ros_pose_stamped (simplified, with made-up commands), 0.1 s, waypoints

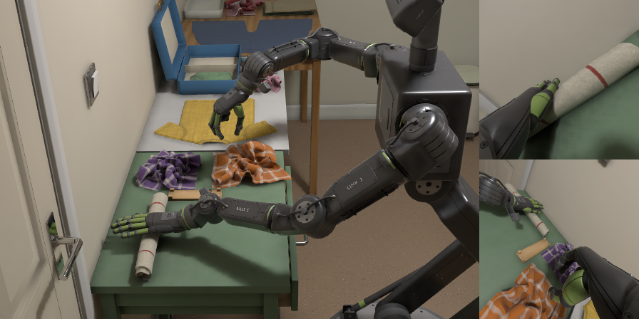R 517 -225 934, 1 0 -100, 94 34 1, 35, tips 15 22 124, 24 71 125, 6 72 125, -10 40 66, -21 39 60. L 729 88 760, 47 0 -88, -88 -1 -47, 30, tips 55 -103 76, 27 -144 97, 4 -153 102, -18 -145 97, -40 -123 85. Base. Camera 398 1498 1828, 4 -87 -50, -100 -3 -3
right_pose: {position: {x: 0.5169, y: -0.2251, z: 0.9339}, orientation: {x: 0.574, y: 0.819, z: 0.002, w: 0.006}}
right_gripper: {position: 0.0346}
right_thumb: {thumb_x: 0.0153, thumb_y: 0.0220, thumb_z: 0.1242}
right_index: {index_x: 0.0236, index_y: 0.0715, index_z: 0.1254}
right_middle: {middle_x: 0.0065, middle_y: 0.0717, middle_z: 0.1253}
right_ring: {ring_x: -0.0098, ring_y: 0.0401, ring_z: 0.0661}
right_little: {little_x: -0.0212, little_y: 0.0389, little_z: 0.0597}
left_pose: {position: {x: 0.7286, y: 0.0881, z: 0.7595}, orientation: {x: -0.688, y: 0.684, z: -0.171, w: 0.169}}
left_gripper: {position: 0.0304}
left_thumb: {thumb_x: 0.0548, thumb_y: -0.1031, thumb_z: 0.0758}
left_index: {index_x: 0.0266, index_y: -0.1437, index_z: 0.0967}
left_middle: {middle_x: 0.0042, middle_y: -0.1533, middle_z: 0.1019}
left_ring: {ring_x: -0.0178, ring_y: -0.1449, ring_z: 0.0972}
left_little: {little_x: -0.0397, little_y: -0.1230, little_z: 0.0854}
base: {forward: 0.0000, left: 0.0000, turn_left: 0.000}

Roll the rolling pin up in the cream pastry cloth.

right_pose: {position: {x: 0.5174, y: -0.2250, z: 0.9343}, orientation: {x: 0.574, y: 0.819, z: 0.002, w: 0.006}}
right_gripper: {position: 0.0345}
right_thumb: {thumb_x: 0.0152, thumb_y: 0.0214, thumb_z: 0.1242}
right_index: {index_x: 0.0244, index_y: 0.0717, index_z: 0.1251}
right_middle: {middle_x: 0.0065, middle_y: 0.0720, middle_z: 0.1252}
right_ring: {ring_x: -0.0099, ring_y: 0.0411, ring_z: 0.0654}
right_little: {little_x: -0.0216, little_y: 0.0398, little_z: 0.0583}
left_pose: {position: {x: 0.7309, y: 0.0891, z: 0.7555}, orientation: {x: -0.686, y: 0.688, z: -0.165, w: 0.172}}
left_gripper: {position: 0.0302}
left_thumb: {thumb_x: 0.0559, thumb_y: -0.1022, thumb_z: 0.0767}
left_index: {index_x: 0.0272, index_y: -0.1432, index_z: 0.0968}
left_middle: {middle_x: 0.0043, middle_y: -0.1532, middle_z: 0.1019}
left_ring: {ring_x: -0.0178, ring_y: -0.1442, ring_z: 0.0978}
left_little: {little_x: -0.0399, little_y: -0.1230, little_z: 0.0852}
base: {forward: -0.0002, left: 0.0005, turn_left: 0.000}
